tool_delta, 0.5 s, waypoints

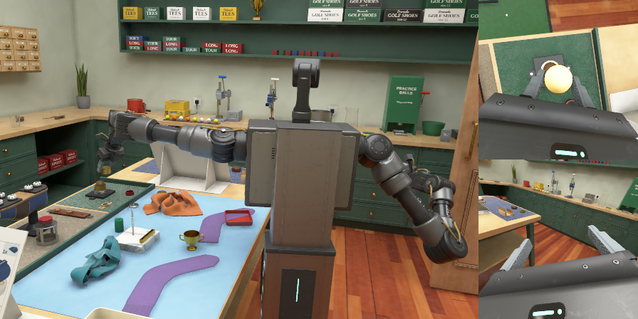R 660 446 1547, -30 7 95, 88 -38 30, 110. L -613 520 1678, -41 87 29, 58 0 81, 52. Base. Camera 654, 1 26 97, 100 -4 0

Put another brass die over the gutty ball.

R500501500 L506485535501502499491 B500500500
